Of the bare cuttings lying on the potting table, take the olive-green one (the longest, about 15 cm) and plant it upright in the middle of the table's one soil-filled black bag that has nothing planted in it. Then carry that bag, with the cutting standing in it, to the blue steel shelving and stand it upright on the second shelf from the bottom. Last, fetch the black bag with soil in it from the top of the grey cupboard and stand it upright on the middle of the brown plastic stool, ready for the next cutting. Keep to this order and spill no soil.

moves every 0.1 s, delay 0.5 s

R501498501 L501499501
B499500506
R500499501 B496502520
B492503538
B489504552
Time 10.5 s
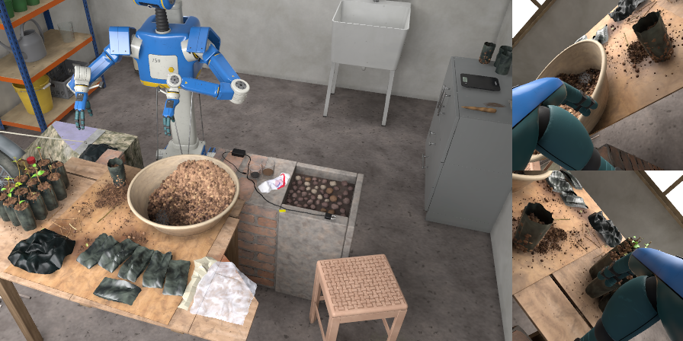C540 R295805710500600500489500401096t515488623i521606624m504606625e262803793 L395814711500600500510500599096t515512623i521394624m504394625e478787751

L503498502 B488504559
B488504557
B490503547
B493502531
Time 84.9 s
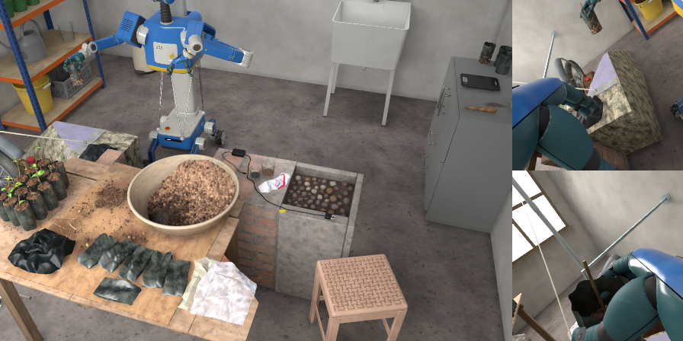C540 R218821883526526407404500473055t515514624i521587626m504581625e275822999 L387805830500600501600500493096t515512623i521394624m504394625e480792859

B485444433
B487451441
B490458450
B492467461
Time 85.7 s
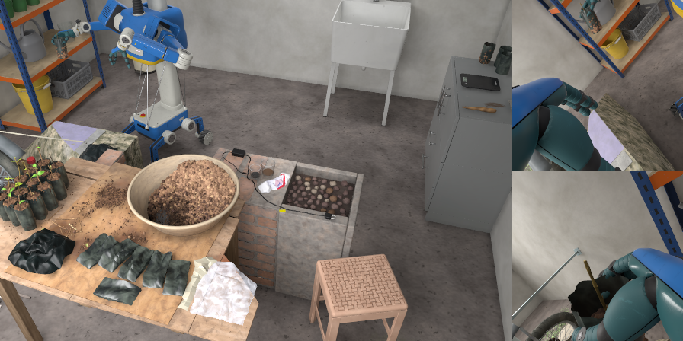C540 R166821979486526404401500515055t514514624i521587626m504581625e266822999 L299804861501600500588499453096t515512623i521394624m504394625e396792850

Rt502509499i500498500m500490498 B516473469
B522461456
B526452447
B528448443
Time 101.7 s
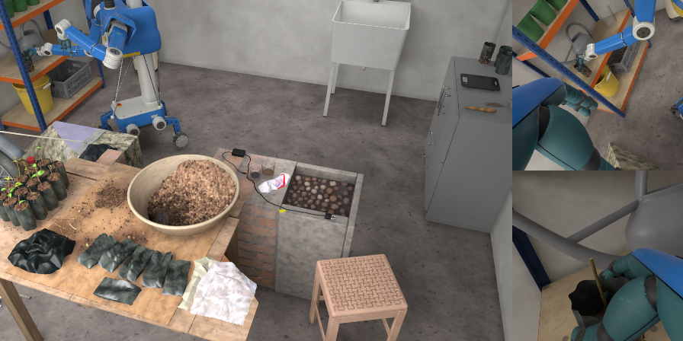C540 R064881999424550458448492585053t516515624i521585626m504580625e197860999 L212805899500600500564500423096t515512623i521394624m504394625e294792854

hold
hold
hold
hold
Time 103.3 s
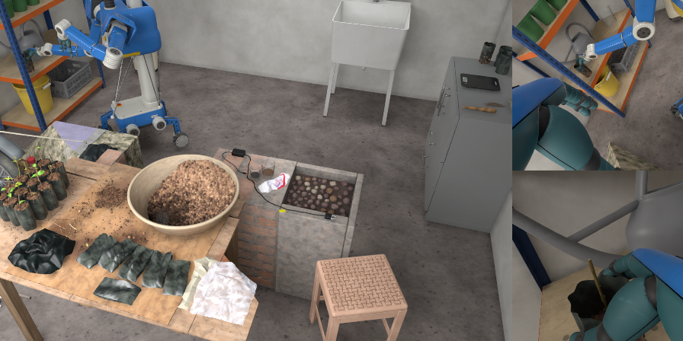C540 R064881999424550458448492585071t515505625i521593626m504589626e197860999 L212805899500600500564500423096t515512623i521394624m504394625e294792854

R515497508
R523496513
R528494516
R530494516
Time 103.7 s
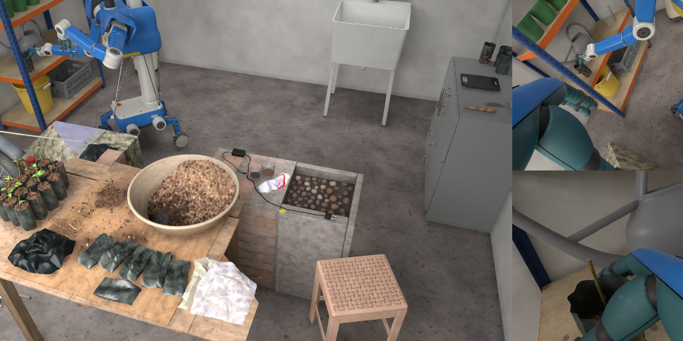C540 R064881999424550458448492585096t515491624i521602625m504603626e197860999 L212805899500600500564500423096t515512623i521394624m504394625e294792854

R531494515e530505519
R534493512500498501500e533503525
R537491506499497501500e536501530
R541490498498495501500e539499527
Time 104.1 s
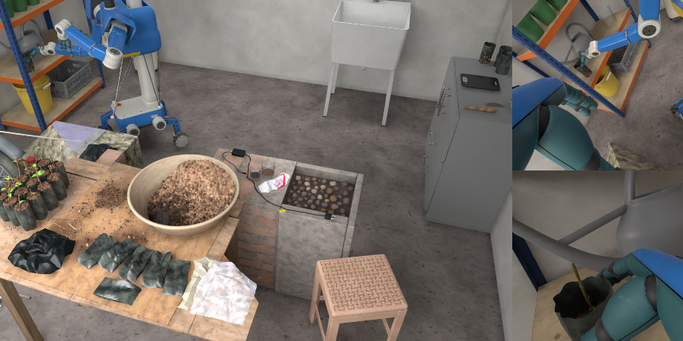C540 R071880999424550458448492585096t515491624i521602626m504603626e202862999 L212805899500600500564500423096t515512623i521394624m504394625e294792854

R546488491498494501500e543498522
R549487487497492501500e546496518
R550487485497492501500e546493517
R549487485497492501500e544489519
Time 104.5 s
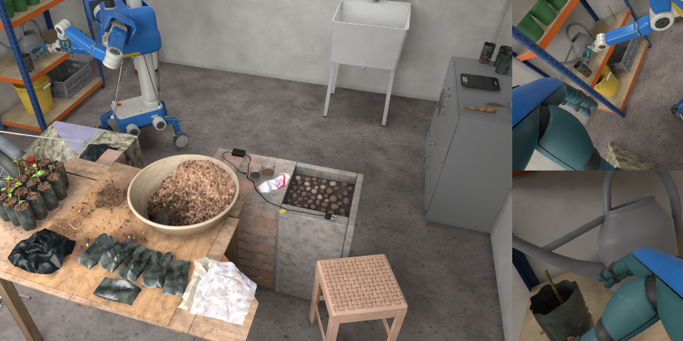C540 R084878999424549457447491584096t515491624i521602626m504603626e215864999 L212805899500600500564500423096t515512623i521394624m504394625e294792854

R549487485497492501500e544485522
R548486484497491501500
R546485483497491501500
R542482479497491501500
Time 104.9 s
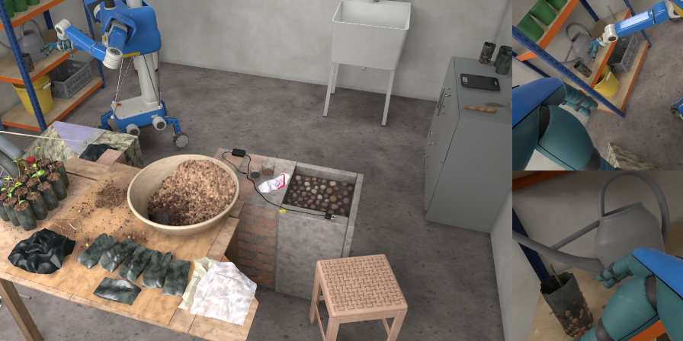C540 R103873999428547449440494580096t515491624i521602626m504603626e233863999 L212805899500600500564500423096t515512623i521394624m504394625e294792854

R535479474496490501500
R523476469496489501500
R510473465496488501500
R497470462496488502500e473501517
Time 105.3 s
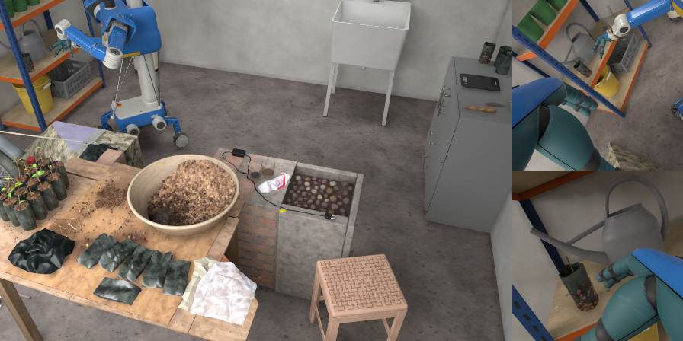C540 R124868999433544440431496573096t515491624i521602626m504603626e251858999 L212805899500600500564500423096t515512623i521394624m504394625e294792854

R486469460496489502500e457507514
R483472464497490501500e455509507
R486477470498492501500e462508501
R491482474498494501500e470507497
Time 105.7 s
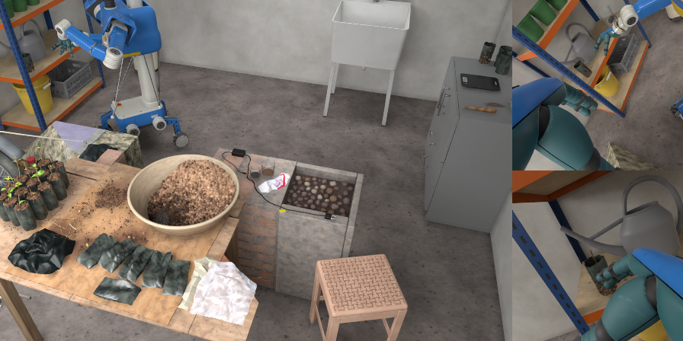C540 R136859999442540429422498563096t515491624i521602626m504603626e262852999 L212805898500600500564500423096t515512623i521394624m504394625e294792854

R493484477498495501500e474506496
R493480471498494501500e469506493
R494475461497492501500e461507488
R496471455497491501500e457507484
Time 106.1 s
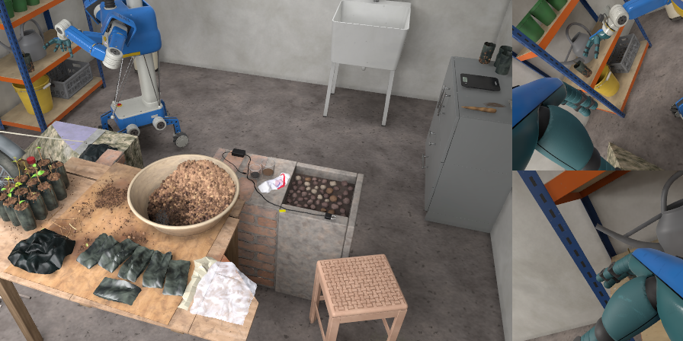C540 R132847999453536420414499550096t515491624i521602626m504603626e247854999 L212805899500600500564500423096t515512623i521394624m504394625e294792854

R499469454497490501500
R502469456497490501500
R504471460497491501500
R511475470497492501500
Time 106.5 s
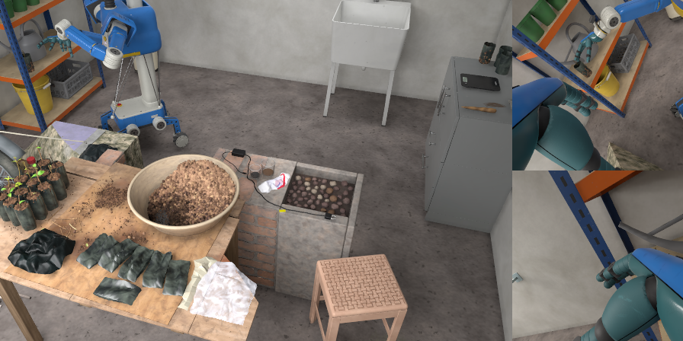C540 R129840995459533415410499543096t515491624i521602626m504603626e235857999 L212804899500600500564500423096t515512623i521394624m504394625e294792854

R522481483498494501500
R523488494498496500500
R514494500
hold
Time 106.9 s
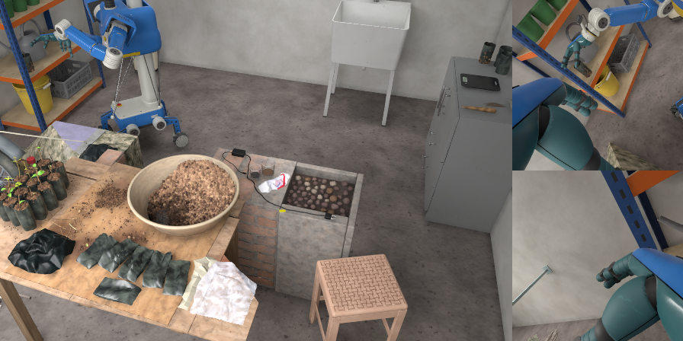C540 R129828975471529409405500530096t515491624i521602626m504603626e218860999 L212805899500600500564500423096t515512623i521394624m504394625e294792854

hold
hold
hold
hold
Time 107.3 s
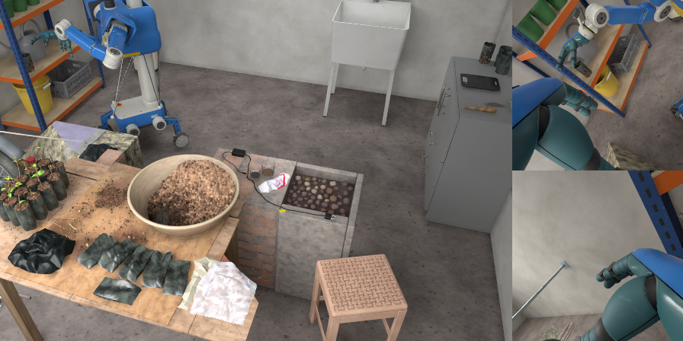C540 R137821969478526406403500523096t515491624i521602626m504603626e213860999 L212805899500600500564500423096t515512623i521394624m504394625e294792854

hold
R500499502
hold
hold
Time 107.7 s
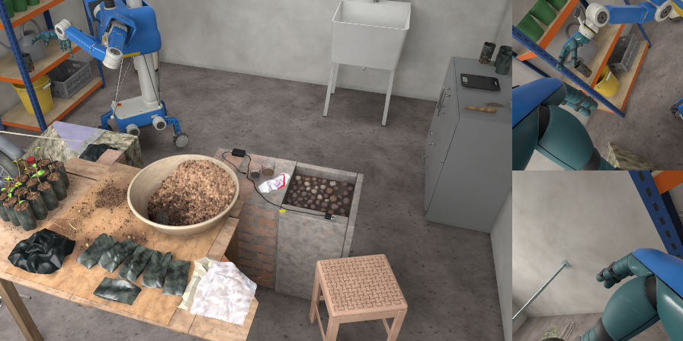C540 R137821969478526406403500523096t515491624i521602626m504603626e214860999 L212805899500600500564500423096t515512623i521394624m504394625e294792854

hold
B499502502
B494506509
B488513519
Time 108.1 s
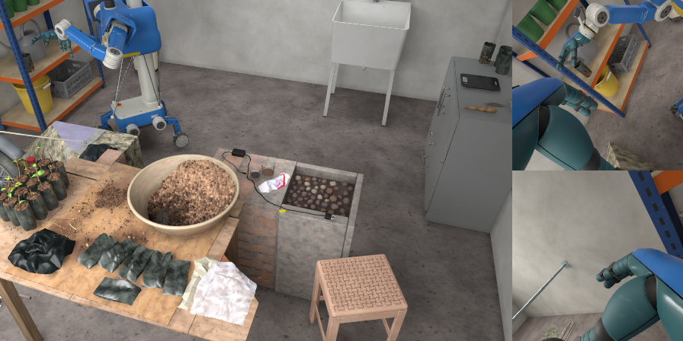C540 R137821969478526406403500523096t515491624i521602626m504603626e214860999 L212805899500600500564500423096t515512623i521394624m504394625e294792854

B481520529
B475526538
B469532547
B464536554
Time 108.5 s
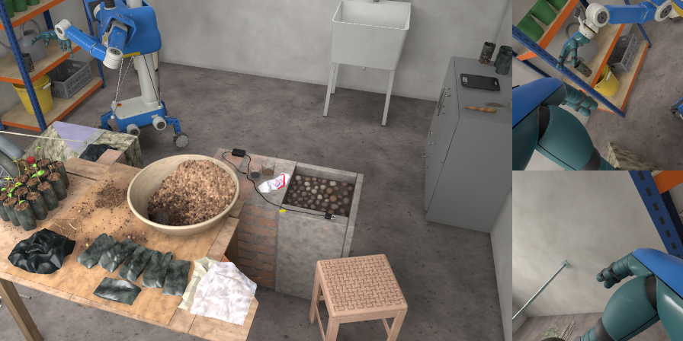C540 R137822968478526406403500522096t515491624i521602626m504603626e214860999 L213805898501600500564500423096t515512623i521394624m504394625e295792854

B459540561
B455544567
B452547571
B451548573
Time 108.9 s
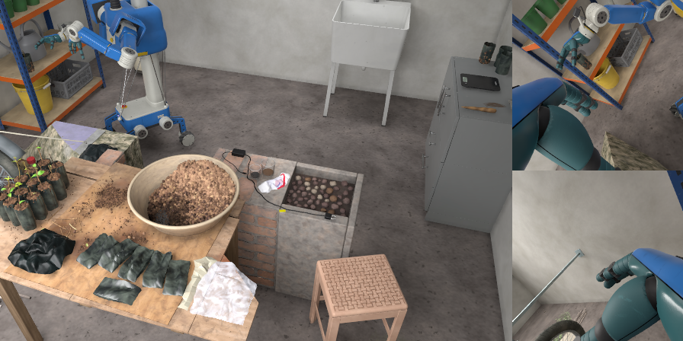C540 R152822952488525404401500513096t515491624i521602626m504603626e219860999 L234805890501600500571500430096t515512623i521394624m504394625e316792854

B449549576
B449549576
B450548574
B453546570
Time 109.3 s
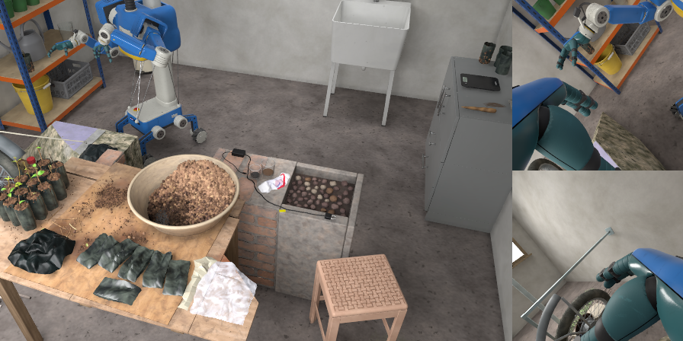C540 R187821925506525403400500494096t515491624i521602626m504603626e233860999 L279805878500600500583500444096t515512623i521394624m504394625e364792858

R498500502500500500500 B456543566
B460539560
B464536554
B470531545
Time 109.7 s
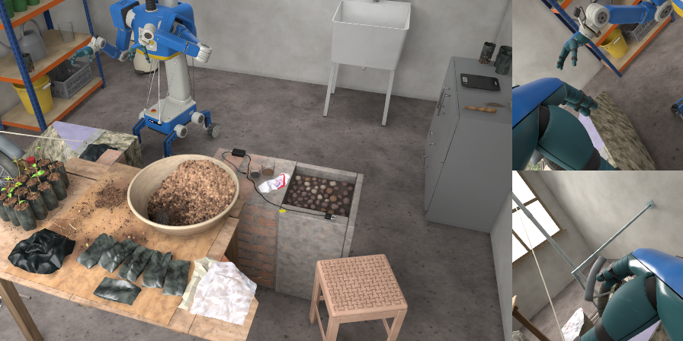C540 R234821900527526407404500472096t515491624i521602626m504603626e254860999 L334805876500600500593500464096t515512623i521394624m504394625e421792875

B476525537
B482518528
B489512518
B495506508
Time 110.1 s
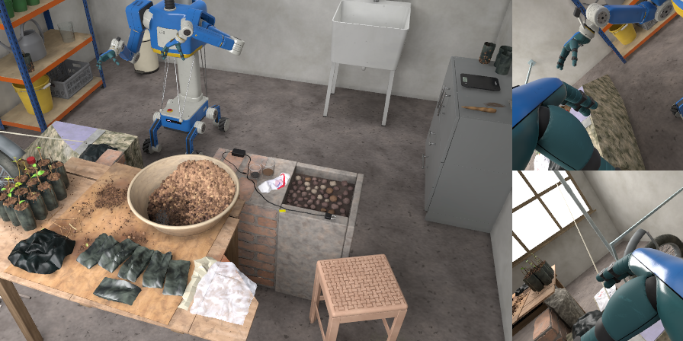C540 R278821889544526414411500454096t515491624i521602626m504603626e275860999 L381805884500600500599500483096t515512623i521394624m504394625e467792901

B501504506
B505508512
B509516521
B513524530
